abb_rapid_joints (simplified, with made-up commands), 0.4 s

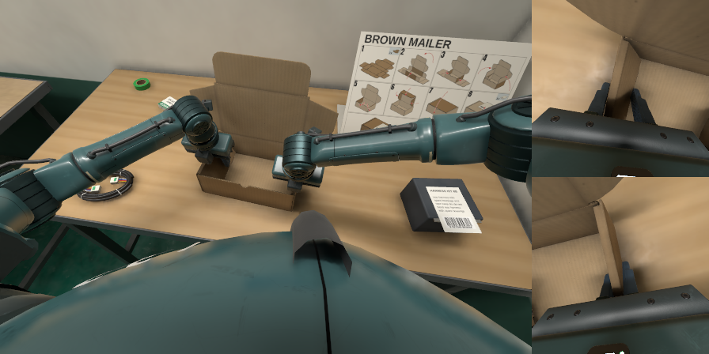R joints 80 10 -115 88 56 -65 98, 480 -10 22, 37 -4 -93, -9 -100 1, 9. L joints 42 40 -55 97 45 -81 41, 504 210 39, 27 -2 -96, -8 -100 0, 38. Torso joints 436. Base. Head 9 54. Camera 98 11 555, 58 9 -81, 16 -99 0
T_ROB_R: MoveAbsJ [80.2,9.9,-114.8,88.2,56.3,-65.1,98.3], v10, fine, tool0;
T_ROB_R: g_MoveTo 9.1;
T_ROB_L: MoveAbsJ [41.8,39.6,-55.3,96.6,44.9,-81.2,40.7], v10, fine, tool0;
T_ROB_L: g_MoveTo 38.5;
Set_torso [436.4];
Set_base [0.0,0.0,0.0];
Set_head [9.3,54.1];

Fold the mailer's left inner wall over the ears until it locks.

T_ROB_R: MoveAbsJ [78.8,9.5,-115.7,86.7,55.2,-63.8,98.2], v20, fine, tool0;
T_ROB_R: g_MoveTo 0.1;
T_ROB_L: MoveAbsJ [38.7,41.2,-55.5,97.4,40.1,-74.9,41.6], v40, fine, tool0;
T_ROB_L: g_MoveTo 0.5;
Set_torso [435.3];
